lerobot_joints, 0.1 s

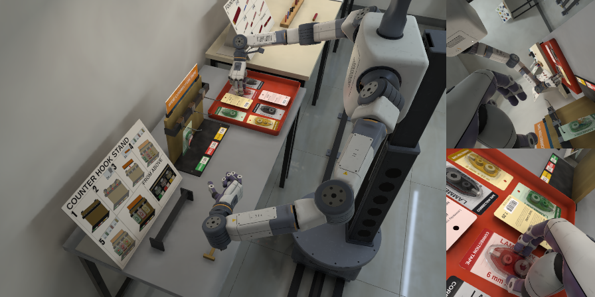R joints 45 41 -47 49 97 -81 -86, 547 -343 21, -16 3 -99, 16 99 0, 37, tips 16 23 124, 23 74 125, 6 74 124, -10 41 63, -21 39 57. L joints 39 66 -51 59 -23 98 -13, 507 396 217, 61 -77 -18, 78 62 0, 49, tips 15 -15 124, 24 -79 125, 6 -80 125, -10 -40 66, -22 -39 60. Torso joints 737. Base. Camera 343 1162 1182, 14 -68 -72, -98 -19 0
{"right_j1.pos": 44.9, "right_j2.pos": 40.6, "right_j3.pos": -46.9, "right_j4.pos": 49.2, "right_j5.pos": 97.3, "right_j6.pos": -81.3, "right_j7.pos": -85.8, "right_grip.pos": 38, "right_thumb_x.pos": 15.6, "right_thumb_y.pos": 22.8, "right_thumb_z.pos": 123.7, "right_index_x.pos": 23.4, "right_index_y.pos": 74.5, "right_index_z.pos": 125.1, "right_middle_x.pos": 5.9, "right_middle_y.pos": 74.4, "right_middle_z.pos": 124.4, "right_ring_x.pos": -9.8, "right_ring_y.pos": 40.6, "right_ring_z.pos": 62.9, "right_little_x.pos": -21.1, "right_little_y.pos": 39.3, "right_little_z.pos": 56.7, "left_j1.pos": 38.9, "left_j2.pos": 65.5, "left_j3.pos": -50.8, "left_j4.pos": 58.9, "left_j5.pos": -23.0, "left_j6.pos": 97.8, "left_j7.pos": -12.5, "left_grip.pos": 51, "left_thumb_x.pos": 14.6, "left_thumb_y.pos": -14.9, "left_thumb_z.pos": 124.4, "left_index_x.pos": 24.2, "left_index_y.pos": -79.0, "left_index_z.pos": 124.9, "left_middle_x.pos": 5.9, "left_middle_y.pos": -79.6, "left_middle_z.pos": 125.0, "left_ring_x.pos": -10.2, "left_ring_y.pos": -40.4, "left_ring_z.pos": 66.0, "left_little_x.pos": -21.7, "left_little_y.pos": -39.1, "left_little_z.pos": 59.8, "t1.pos": 737.5, "forward.pos": 0.0, "left.pos": 0.0, "turn_left.pos": 0.0}

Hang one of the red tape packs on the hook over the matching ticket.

{"right_j1.pos": 45.0, "right_j2.pos": 40.6, "right_j3.pos": -46.9, "right_j4.pos": 49.2, "right_j5.pos": 97.3, "right_j6.pos": -81.3, "right_j7.pos": -85.8, "right_grip.pos": 23, "right_thumb_x.pos": 18.5, "right_thumb_y.pos": 59.8, "right_thumb_z.pos": 109.7, "right_index_x.pos": 21.7, "right_index_y.pos": 53.7, "right_index_z.pos": 120.1, "right_middle_x.pos": 5.4, "right_middle_y.pos": 54.7, "right_middle_z.pos": 118.3, "right_ring_x.pos": -9.8, "right_ring_y.pos": 40.6, "right_ring_z.pos": 60.5, "right_little_x.pos": -20.1, "right_little_y.pos": 40.3, "right_little_z.pos": 54.7, "left_j1.pos": 39.0, "left_j2.pos": 65.5, "left_j3.pos": -50.8, "left_j4.pos": 58.9, "left_j5.pos": -23.0, "left_j6.pos": 97.7, "left_j7.pos": -12.5, "left_grip.pos": 52, "left_thumb_x.pos": 14.7, "left_thumb_y.pos": -14.8, "left_thumb_z.pos": 124.4, "left_index_x.pos": 24.2, "left_index_y.pos": -79.0, "left_index_z.pos": 124.9, "left_middle_x.pos": 5.9, "left_middle_y.pos": -79.6, "left_middle_z.pos": 124.9, "left_ring_x.pos": -10.3, "left_ring_y.pos": -40.3, "left_ring_z.pos": 65.6, "left_little_x.pos": -21.5, "left_little_y.pos": -39.1, "left_little_z.pos": 59.9, "t1.pos": 737.4, "forward.pos": 0.0, "left.pos": 0.0, "turn_left.pos": 0.0}
